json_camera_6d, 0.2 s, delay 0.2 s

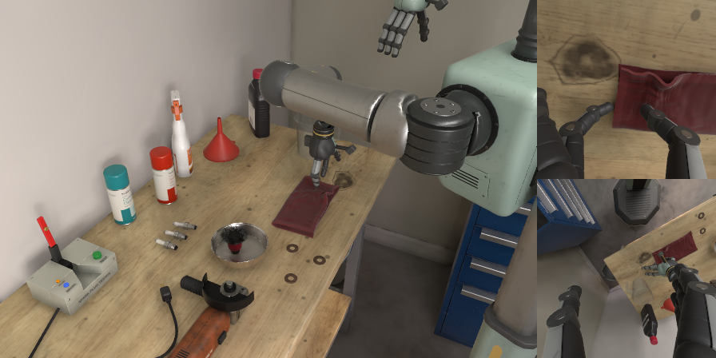R 359 -356 1260, 0 82 58, -78 37 -51, 126, tips 0 -75 145, 23 74 147, 0 74 147, -23 74 147. L 155 -6 1454, 0 81 58, -42 53 -74, 38, tips 0 29 145, 23 -103 129, 0 -27 147, -23 -102 129. Camera 1780, 0 -81 -58
{"right": {"position": [0.359, -0.356, 1.260], "rotation": [0.628, 0.449, -0.636, -0.778, 0.366, -0.511], "gripper": 0.126, "thumb": [0.000, -0.075, 0.145], "index": [0.023, 0.074, 0.147], "middle": [0.000, 0.074, 0.147], "ring": [-0.023, 0.074, 0.147]}, "left": {"position": [0.155, -0.006, 1.454], "rotation": [0.907, 0.243, -0.343, -0.420, 0.531, -0.736], "gripper": 0.038, "thumb": [0.000, 0.029, 0.145], "index": [0.023, -0.103, 0.129], "middle": [0.000, -0.027, 0.147], "ring": [-0.023, -0.102, 0.129]}}

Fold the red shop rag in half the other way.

{"right": {"position": [0.360, -0.355, 1.259], "rotation": [0.628, 0.449, -0.635, -0.778, 0.367, -0.510], "gripper": 0.126, "thumb": [0.000, -0.075, 0.145], "index": [0.023, 0.074, 0.147], "middle": [0.000, 0.074, 0.147], "ring": [-0.023, 0.074, 0.147]}, "left": {"position": [0.152, 0.016, 1.469], "rotation": [0.909, 0.241, -0.339, -0.416, 0.532, -0.737], "gripper": 0.038, "thumb": [0.000, 0.029, 0.145], "index": [0.023, -0.103, 0.128], "middle": [0.000, -0.027, 0.147], "ring": [-0.023, -0.102, 0.129]}}
